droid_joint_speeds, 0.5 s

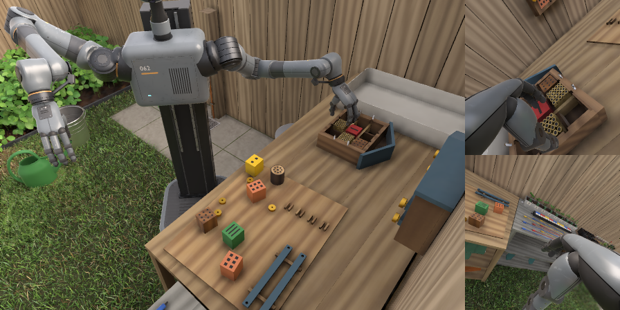R joints 51 126 -33 143 109 -46 28, 451 -260 324, 0 1 -100, 94 34 1, 96, tips 17 -13 122, 29 106 123, 6 107 125, -18 107 121. L joints -48 22 64 123 59 -73 -4, 123 668 114, 0 0 -100, -77 -63 0, 66, tips 17 -6 124, 27 -88 125, 6 -88 125, -13 -40 66. Torso joints 630. Base. Camera 1196 232 946, -73 -1 -68, 3 100 -5

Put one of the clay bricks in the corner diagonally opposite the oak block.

[0.00, 0.00, 0.00, 0.00, 0.00, 0.00, 0.00, 0.00, 0.000, 0.000, 0.000, 0.000, 0.000, 0.000, 0.000, 0.000, 0.000, 0.000, 0.000, 0.000, 0.02, 0.10, -0.13, 0.23, 0.27, -0.10, -0.28, 0.31, 0.000, 0.000, 0.000, 0.000, 0.000, 0.000, 0.000, 0.000, 0.000, 0.000, 0.000, 0.000, 0.000, 0.000, 0.000, 0.000]
